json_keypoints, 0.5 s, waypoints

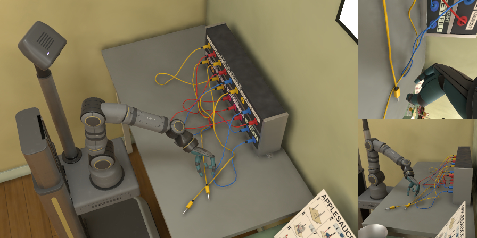R 421 -237 63, -16 -70 -69, 98 -22 0, 18, tips 12 18 104, 13 60 105, 5 36 62. Base. Camera 9 -1135 1580, 20 61 -77, 94 -34 -2
{"arm": {"points": [439.5, -152.4, 146.3, 402.1, -232.7, 63.1, 439.1, -240.9, 63.0], "thumb": [12.3, 17.7, 104.1], "index": [13.0, 60.3, 105.4], "middle": [5.2, 36.2, 61.8]}, "base": [0.0, 0.0, 0.000]}

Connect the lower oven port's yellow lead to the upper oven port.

{"arm": {"points": [438.4, -157.0, 140.6, 401.1, -236.9, 57.2, 436.3, -245.3, 57.4], "thumb": [13.3, 19.7, 104.1], "index": [13.0, 58.3, 105.4], "middle": [5.2, 36.1, 61.9]}}
